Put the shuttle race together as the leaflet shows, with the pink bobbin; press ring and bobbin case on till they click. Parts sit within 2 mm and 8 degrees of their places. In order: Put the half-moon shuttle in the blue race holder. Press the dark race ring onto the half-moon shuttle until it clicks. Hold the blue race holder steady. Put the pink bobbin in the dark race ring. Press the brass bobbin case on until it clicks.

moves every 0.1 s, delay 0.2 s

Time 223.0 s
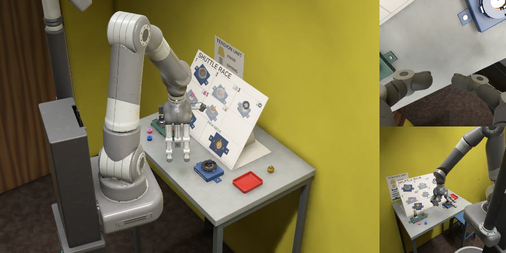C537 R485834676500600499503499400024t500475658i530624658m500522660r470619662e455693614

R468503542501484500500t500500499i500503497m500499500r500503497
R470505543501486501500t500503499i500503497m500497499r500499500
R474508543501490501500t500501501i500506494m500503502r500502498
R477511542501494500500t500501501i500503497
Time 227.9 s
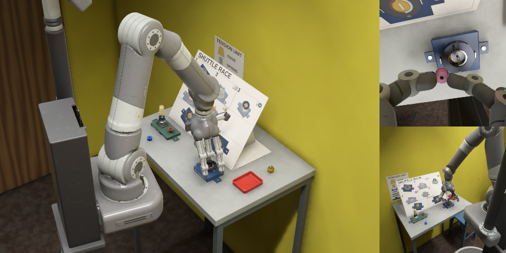C537 R511838657499600501533501406012t500480658i530601674m500516660r470600674e464694612

R502508498
hold
hold
hold
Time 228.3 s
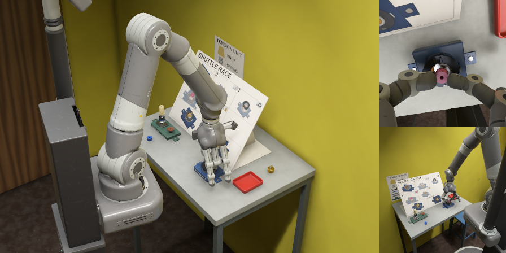C537 R515843653500600500531500405012t500480658i530601674m500516660r470600674e469696615

hold
R500502500
R500503501
R500504501
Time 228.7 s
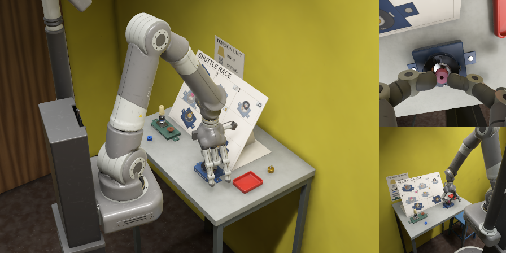C537 R515844653500600500531500405012t500480658i530601674m500516660r470600674e469696615

R500504500
R500505499
R500505500
hold
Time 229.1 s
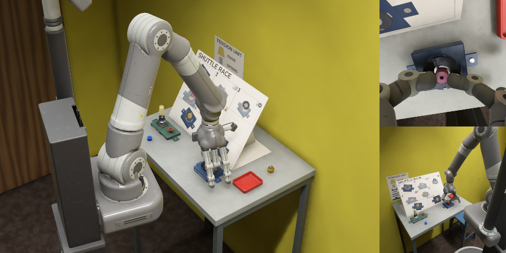C537 R515845653500600500531500405012t500480658i530601674m500516660r470600674e470696616

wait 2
Rt500502499m500496498
Rt500501500m500499500
Rt500499500m500501500
Rt500498500m500502500
Rt500497500m500503500
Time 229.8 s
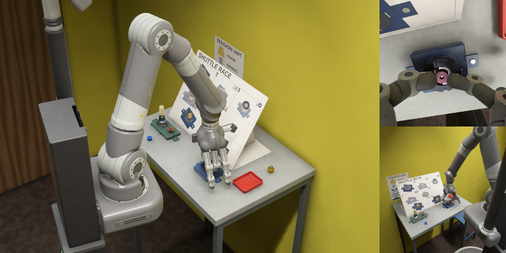C537 R515846653500600500531500405012t500480658i530601674m500516660r470600674e470697617

hold
hold
Rt500498500m500502500
hold
hold
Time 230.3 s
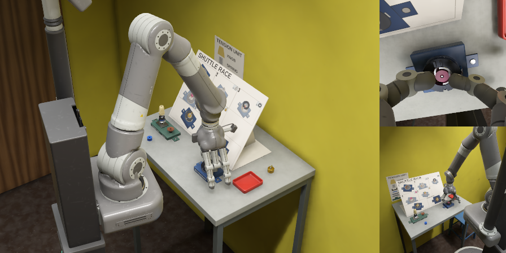C537 R515846653500600500531500405018t500477658i530601674m500519660r470600674e470697617

Rt500501500
R501494499t500501500
R504488498500498500500t500505500i500524483m500497500r500524483
R514484495500494500500t500502500i500523484m500498499r500523484
R526483490500489500500t500503500i500520485m500497500r500521485
R537489487500485500500t500501500i500507494r500507494
